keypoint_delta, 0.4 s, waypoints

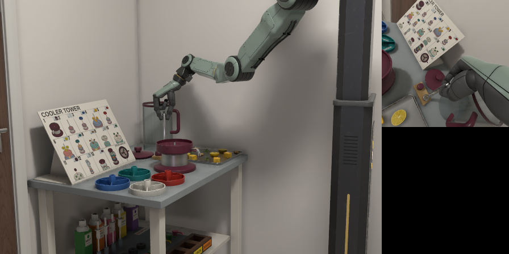R -122 364 2356, 0 100 0, -100 0 -3, 0, tips 19 43 149, 23 70 150, 8 52 85, -13 48 76. Camera 548, 0 17 98, 100 1 0

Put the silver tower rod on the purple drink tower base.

R500498500500500500500500500t502517494i501484494m500500493r500501495
